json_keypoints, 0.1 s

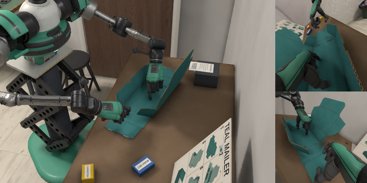R 528 -172 48, -6 33 -94, 82 56 14, 32, tips 15 15 108, 16 79 109, 6 44 74, -10 40 65, -22 39 59. L 564 78 17, 1 0 -100, -34 94 -1, 51, tips 15 -1 124, 15 -92 126, 6 -43 74, -10 -41 66, -21 -39 60. Base. Camera 1011 -870 861, -37 68 -63, 88 47 -2
{"right": {"points": [535.6, -211.6, 161.2, 507.4, -186.7, 44.4, 549.5, -157.8, 51.8], "thumb": [15.3, 14.8, 108.0], "index": [15.6, 79.1, 108.8], "middle": [6.3, 43.7, 74.2], "ring": [-9.7, 40.1, 64.8], "little": [-21.5, 39.3, 58.7]}, "left": {"points": [563.3, 78.3, 136.5, 552.0, 111.3, 16.3, 576.4, 44.3, 16.8], "thumb": [14.8, -1.2, 124.2], "index": [14.9, -91.6, 125.7], "middle": [6.2, -43.4, 74.4], "ring": [-9.7, -40.5, 66.3], "little": [-21.2, -39.1, 60.0]}, "base": [0.0, 0.0, 0.000]}

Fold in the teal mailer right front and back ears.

{"right": {"points": [526.5, -208.0, 157.0, 497.0, -176.6, 41.9, 544.1, -154.5, 47.8], "thumb": [15.0, 14.5, 107.7], "index": [15.2, 79.5, 108.8], "middle": [6.3, 43.8, 74.4], "ring": [-9.7, 40.0, 66.2], "little": [-21.4, 39.3, 60.1]}, "left": {"points": [563.5, 78.5, 121.2, 550.9, 112.7, 1.3, 575.6, 44.8, 1.1], "thumb": [15.4, -2.5, 125.0], "index": [15.9, -95.7, 124.7], "middle": [6.2, -43.4, 74.6], "ring": [-9.8, -40.5, 66.4], "little": [-21.5, -39.2, 59.3]}}
